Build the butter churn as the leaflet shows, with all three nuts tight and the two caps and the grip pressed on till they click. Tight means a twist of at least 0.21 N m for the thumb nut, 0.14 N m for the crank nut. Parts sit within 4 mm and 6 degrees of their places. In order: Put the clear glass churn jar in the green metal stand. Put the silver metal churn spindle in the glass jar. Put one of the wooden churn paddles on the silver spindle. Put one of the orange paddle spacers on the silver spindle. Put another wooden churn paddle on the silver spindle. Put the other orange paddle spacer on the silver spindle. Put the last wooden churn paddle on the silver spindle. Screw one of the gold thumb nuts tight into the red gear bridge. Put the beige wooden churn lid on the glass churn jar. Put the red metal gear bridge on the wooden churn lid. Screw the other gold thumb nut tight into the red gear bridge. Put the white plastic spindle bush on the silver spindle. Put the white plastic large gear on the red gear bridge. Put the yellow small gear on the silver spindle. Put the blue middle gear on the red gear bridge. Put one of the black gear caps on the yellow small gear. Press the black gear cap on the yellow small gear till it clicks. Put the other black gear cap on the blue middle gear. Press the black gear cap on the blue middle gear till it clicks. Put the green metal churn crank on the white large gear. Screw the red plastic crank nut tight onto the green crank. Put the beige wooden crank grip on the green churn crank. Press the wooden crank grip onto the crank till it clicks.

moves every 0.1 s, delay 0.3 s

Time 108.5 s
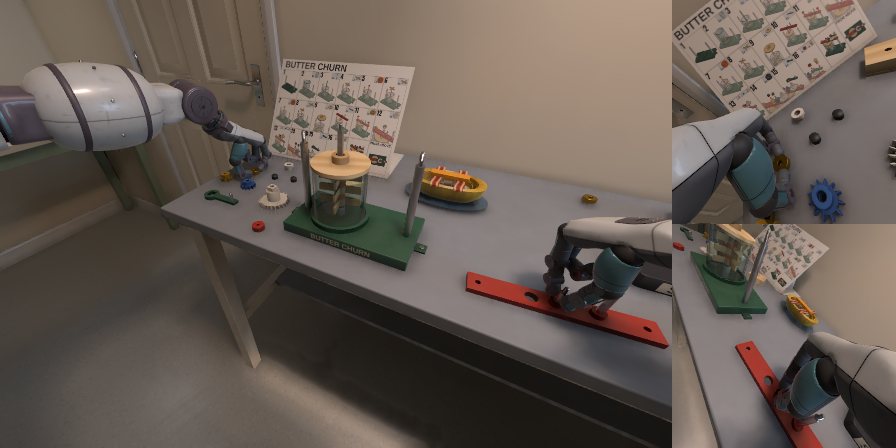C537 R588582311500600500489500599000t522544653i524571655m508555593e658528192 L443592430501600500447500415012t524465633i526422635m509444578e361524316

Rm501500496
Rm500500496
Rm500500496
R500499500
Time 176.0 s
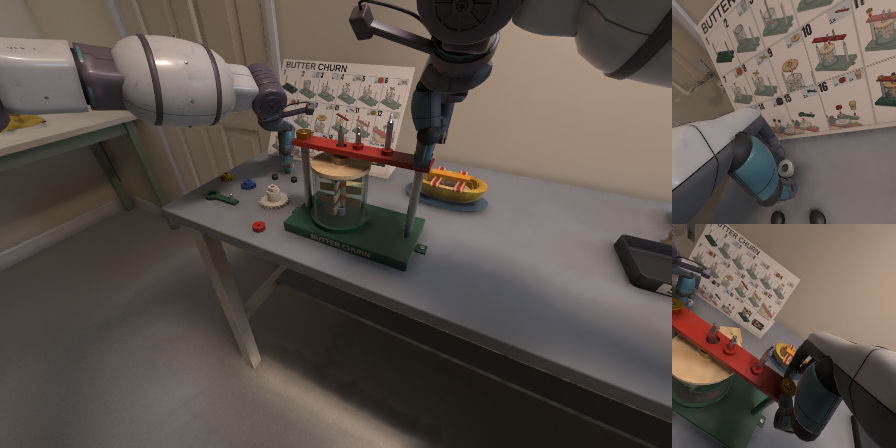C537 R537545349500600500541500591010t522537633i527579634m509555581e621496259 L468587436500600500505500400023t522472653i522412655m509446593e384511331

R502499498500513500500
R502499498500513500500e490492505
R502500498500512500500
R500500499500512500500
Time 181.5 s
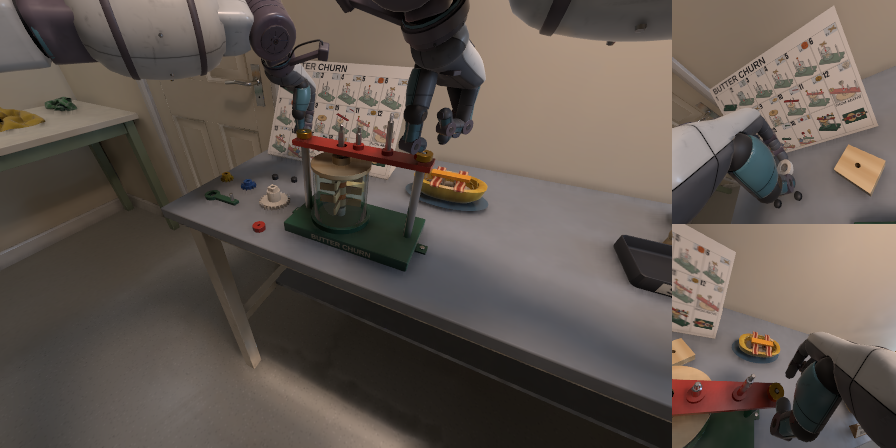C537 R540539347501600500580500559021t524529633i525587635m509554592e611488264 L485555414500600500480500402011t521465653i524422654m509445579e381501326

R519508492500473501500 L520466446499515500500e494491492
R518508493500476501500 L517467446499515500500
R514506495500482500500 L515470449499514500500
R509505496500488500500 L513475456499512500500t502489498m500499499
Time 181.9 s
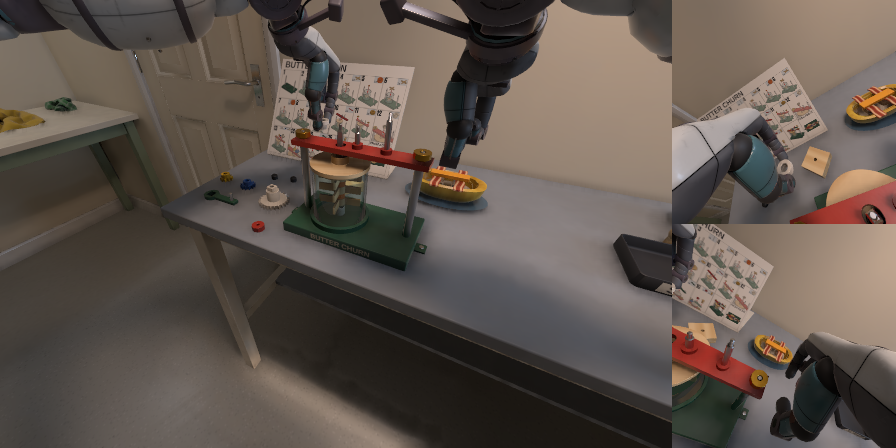C537 R549542344500600500550500587020t524529633i525587635m509554593e627495252 L497540392500600501460501408011t521465653i524422654m509445579e379496323

R504502499500494501500 L509487469498508500500
R501502500500498501500 L505498482498505500500
R500501501 L502503493
L500502499t500493498i500507498
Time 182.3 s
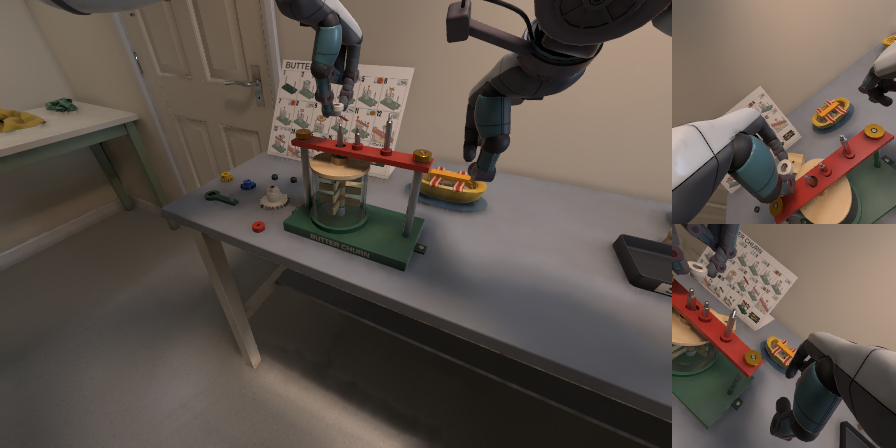C537 R555545341501600500524500597020t524529633i525587635m509554593e636503243 L503528371500600501442501418011t522465653i524422654m509445579e376492319

Lt500496499i500504499m500500501
Lm500500502
L500501500m500500503
L500506501499500499500
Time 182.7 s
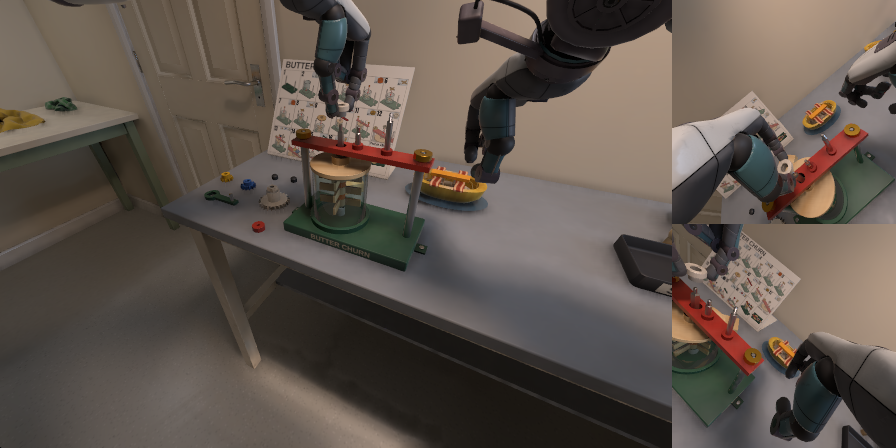C537 R555545341500600500522500598020t524529633i525587635m509554593e637503241 L505528366500600500439500421012t522465653i524422654m509444578e376492319

L500511501498500498500
L500513501
L500512500
L500510500
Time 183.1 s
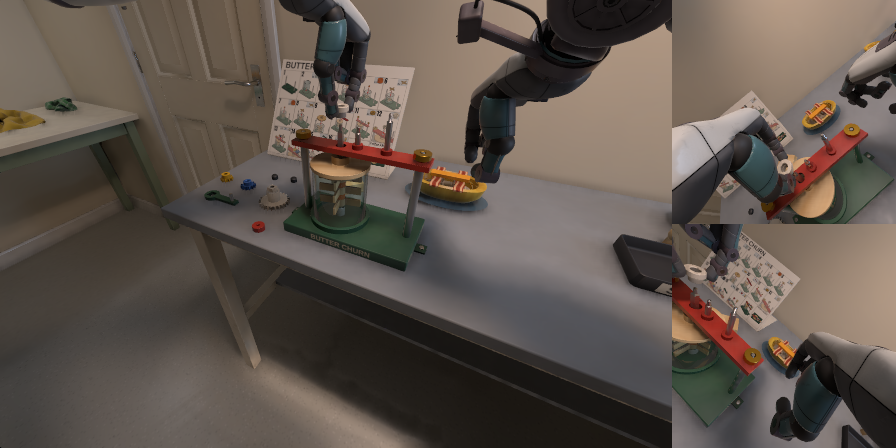C537 R555545341500600500522500597020t524529633i525587635m509554593e637503242 L505528366500600499439500421012t522465653i523421654m509444581e376492319

L500510500e498507502
L500511500
L500512501
L501512501
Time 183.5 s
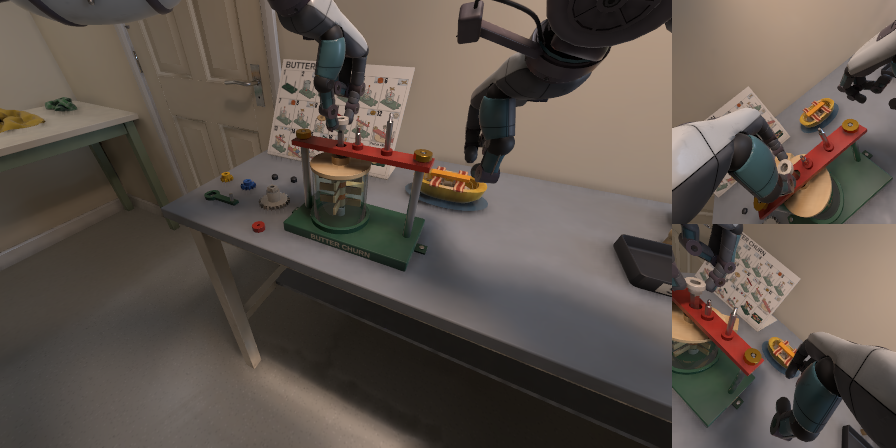C537 R555545341500600500522500597020t524529633i525587635m509554593e637503242 L505533366502600498439499421012t522465653i523421654m509444581e375494319

L501511501
L500509500
L500508500
hold
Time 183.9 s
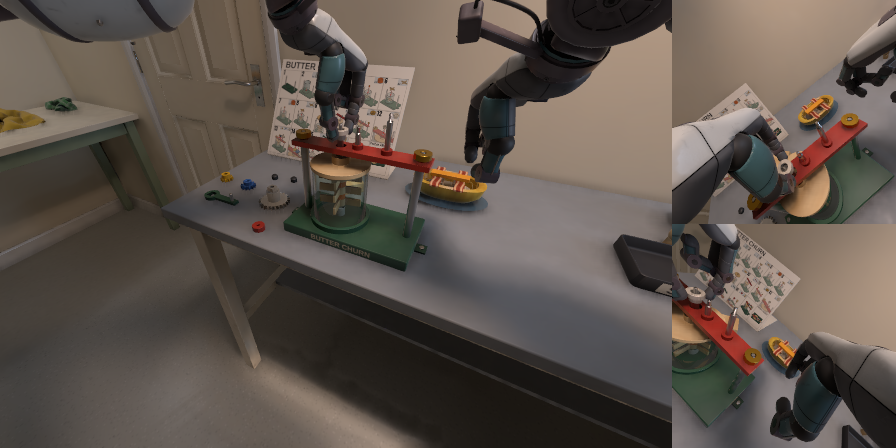C537 R555545341500600500522500597020t524529633i525587635m509554593e637503242 L505538366502600498439499421012t522465653i523421654m509444581e375496320

hold
hold
hold
Rt500499502i499502503
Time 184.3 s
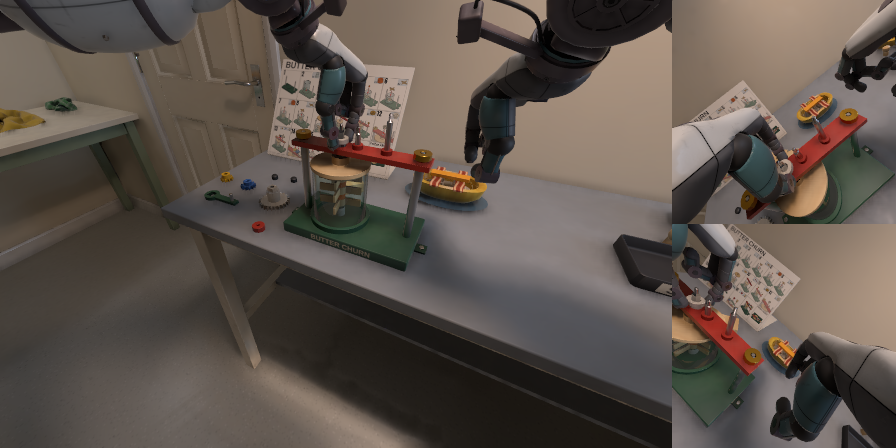C537 R555545341500600500522500597020t524529633i525587635m509554593e637503242 L505542367502600498439499421012t522465653i523421654m509444581e375497320

Rt501492511i497511513 Lt499496499
Rt501476519i496527518
Rt501468517i498535513
Rt499469507i500528503
Rt497482500
Rt497490498
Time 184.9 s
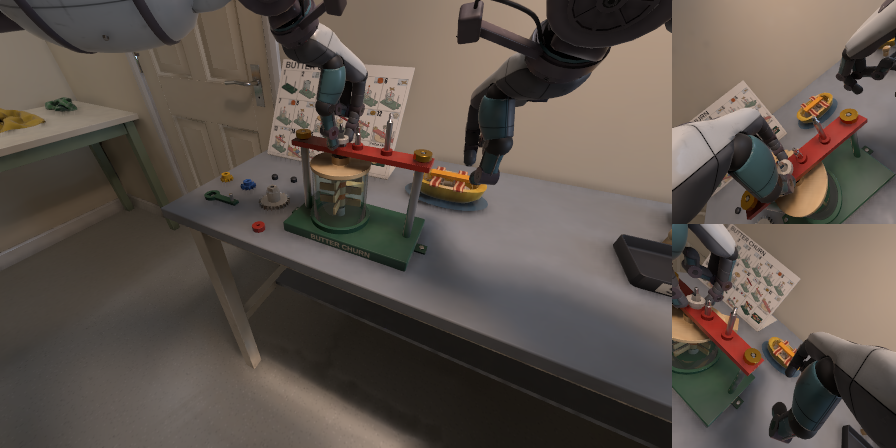C537 R555545341500600500522500597038t525519646i522601649m509554593e637503242 L505542367502600498439499421012t522465653i523421654m509444581e374497320

hold
hold
hold
hold
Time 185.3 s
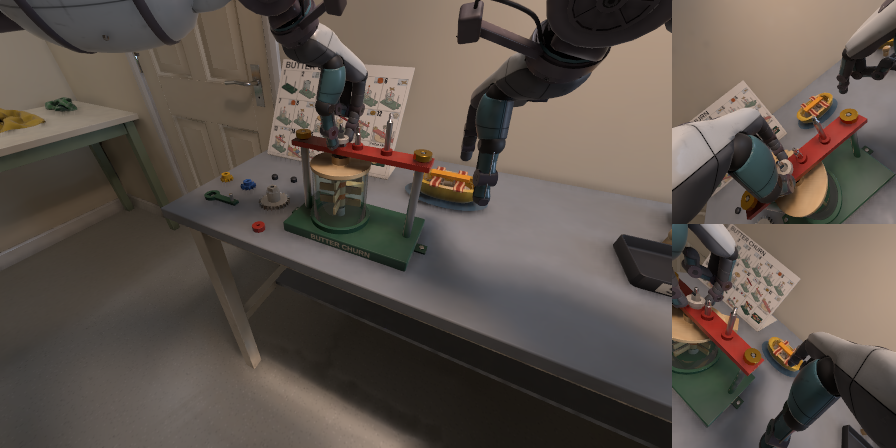C537 R555545341500600500522500597083t522488653i522629653m509554593e637503242 L505541367502600498439499421012t521466653i523421654m509444581e374497320

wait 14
R500498500t500507501i500490502 Lt500497500i500503500
R500496500t500511501i500487502 Lt500499500i500501500
R500495500t500512501i500486501 Lt500501500i500500499
R500496500t500511500i500489500 Li500499500
R500496500t500510500i500489500 Lt500501500i500499500
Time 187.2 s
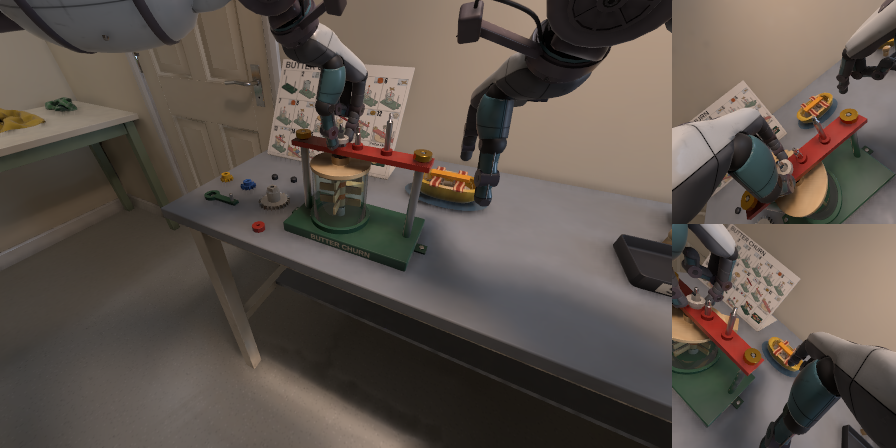C537 R555545341500600500522500597082t522488652i522626653m509554593e637503242 L505541367502600498439499421013t521466653i523421655m509444581e374497320

R500496500t500511500i500489500 Lt500501500i500499500
R500495500t500511500i500489500e498494499 Lt500504500i499497500
R500495500t500511500i500490500 L500498500t500503500
R500495500t500511500i500490500 L500489500i499496500m500500502
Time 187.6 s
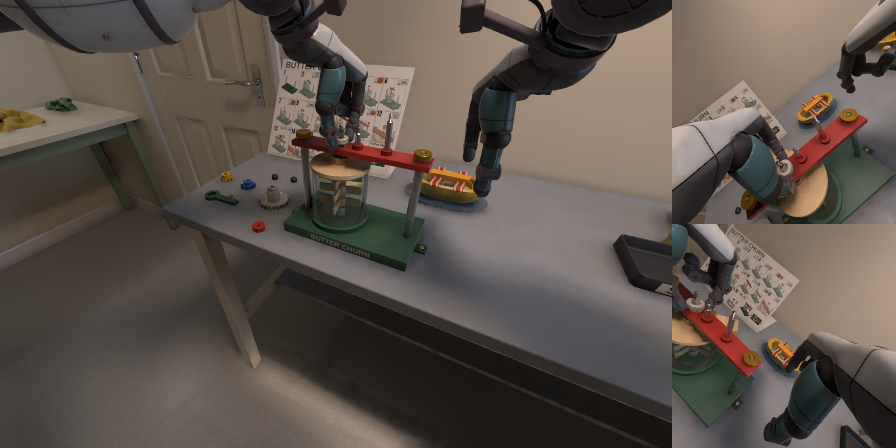C537 R555543341500600500522500597058t522503653i522609654m509554593e637503242 L505541367502600498439499421015t521467653i523419655m509444581e375497320

R500495500t500510500i500495500 L499477500m500499505
R500495500t500508500i500496500 L496463502i500498500m500501508
R498492500t500502500i500497500 L490458505500499501500i500499500m500500505
R491477504t500502500 L475476516500496500500m500500503e490502493
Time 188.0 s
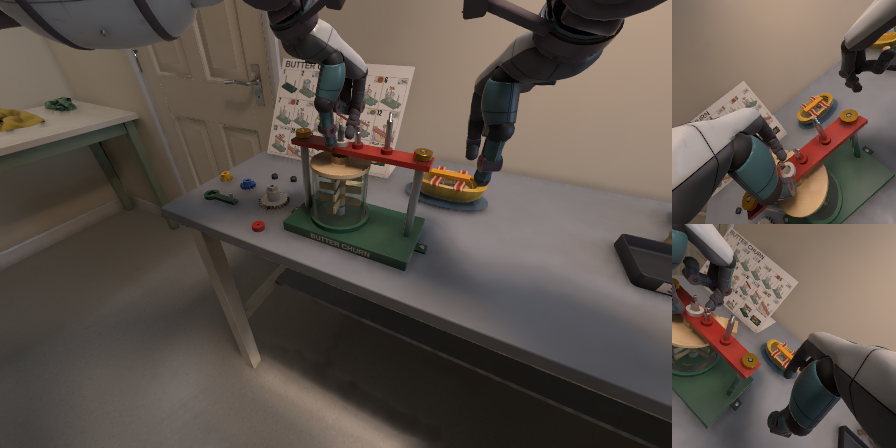C537 R555540341500600500522500597037t522517653i522595654m509554593e637500241 L505539366502600498439499421020t521470653i523416655m509444582e375497320

R482462509t500502500i500497500 L460503526500493500500m500500503e479519492
R466463518t500510499i501491499m500500497 L450522532500492500500e475528491
R452476526t500501500i500501500m499500500 L449527533500492500500e474529489
R446492529m500500501 L451528532500493501500m500500502e476527488
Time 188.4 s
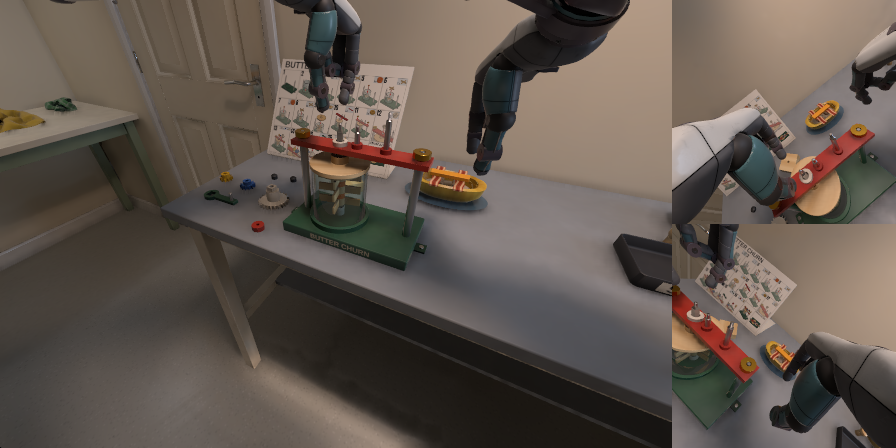C537 R553536342499600500522500597029t522523653i522591654m509554593e634498242 L500525370501600498441499419021t521470653i523414655m509445589e373493318

R445502530i499505501m500500502 L452528531501493501500e478525487
R445509529 L453527530501492501500m500501501e480526488
R444510529 L453527531501492501500
R444510530e453498535 L452528531500492501500
